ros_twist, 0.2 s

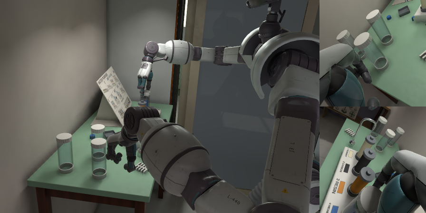R 635 -428 204, -2 -1 -100, 22 97 -2, 32, tips 20 21 153, 22 93 154, 9 54 87. L 562 250 134, 0 0 -100, -85 53 0, 18, tips 24 -31 133, 25 -86 136, 9 -54 93. Base. Camera 315 1028 663, 15 -93 -34, -98 -18 6

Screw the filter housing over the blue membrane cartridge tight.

right_twist: {linear: {x: 0.001, y: -0.002, z: 0.000}, angular: {x: 0.01, y: 0.01, z: -1.67}}
right_gripper: {position: 0.017}
right_thumb: {thumb_x: 0.000, thumb_y: 0.000, thumb_z: 0.000}
right_index: {index_x: 0.000, index_y: 0.000, index_z: 0.000}
right_middle: {middle_x: 0.000, middle_y: 0.002, middle_z: -0.012}
left_twist: {linear: {x: 0.000, y: 0.000, z: 0.000}, angular: {x: 0.00, y: 0.00, z: 0.00}}
left_gripper: {position: 0.018}
left_thumb: {thumb_x: 0.000, thumb_y: 0.000, thumb_z: 0.000}
left_index: {index_x: 0.000, index_y: 0.000, index_z: 0.000}
left_middle: {middle_x: 0.000, middle_y: 0.000, middle_z: 0.000}
cmd_vel: {linear: {x: 0.000, y: 0.000}, angular: {z: 0.00}}
